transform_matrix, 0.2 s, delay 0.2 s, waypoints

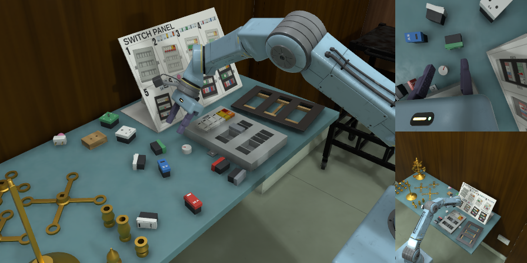R 724 149 897, 14 56 -82, 96 -26 -1, 53. Camera 52 750 1475, 57 -60 -57, -73 -69 0
matrix: 0.223 0.965 0.142 0.724 0.785 -0.263 0.560 0.149 0.578 -0.014 -0.816 0.897; gripper: 0.053

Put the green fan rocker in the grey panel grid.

matrix: 0.238 0.953 0.189 0.737 0.715 -0.304 0.630 0.167 0.658 -0.015 -0.753 0.885
